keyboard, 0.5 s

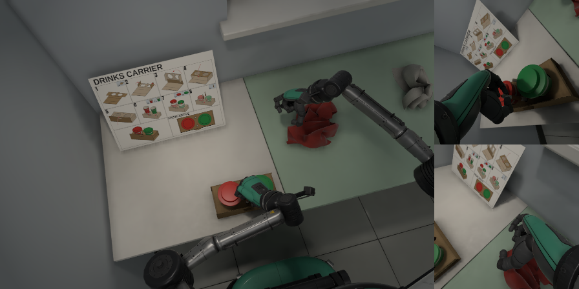R 179 862 491, -17 92 -34, -59 18 79, 31, tips 16 15 107, 16 78 108, 6 43 74, -10 40 66, -21 39 60. L 43 919 248, -31 95 -8, 47 8 -88, 0, tips 18 -35 106, 19 -55 108, 7 -44 67, -10 -41 60, -21 -40 54. Base. Camera 1035, -5 90 42, 100 5 0

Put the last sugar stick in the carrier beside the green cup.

R> x1 L> f2
